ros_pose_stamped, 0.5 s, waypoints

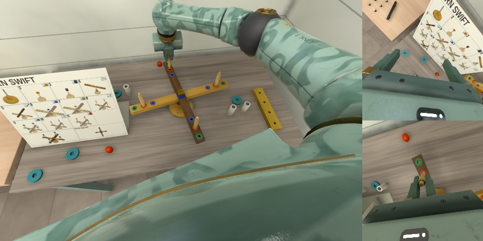R 640 -194 182, 25 -7 -97, -25 -97 0, 15. L 419 384 332, 47 18 -86, 35 -94 -1, 110. Base. Camera 100 -25 639, 43 -18 -89, -39 -92 0
right_pose: {position: {x: 0.6396, y: -0.1935, z: 0.1817}, orientation: {x: 0.983, y: -0.127, z: 0.130, w: 0.016}}
right_gripper: {position: 0.0146}
left_pose: {position: {x: 0.4191, y: 0.3835, z: 0.3324}, orientation: {x: -0.950, y: -0.171, z: -0.256, w: 0.050}}
left_gripper: {position: 0.1100}
base: {forward: 0.0000, left: 0.0000, turn_left: 0.000}

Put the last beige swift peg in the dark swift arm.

right_pose: {position: {x: 0.6460, y: -0.1955, z: 0.1633}, orientation: {x: 0.986, y: -0.127, z: 0.110, w: 0.017}}
right_gripper: {position: 0.0000}
left_pose: {position: {x: 0.4186, y: 0.3833, z: 0.3327}, orientation: {x: -0.950, y: -0.171, z: -0.256, w: 0.049}}
base: {forward: 0.0000, left: -0.0001, turn_left: 0.000}
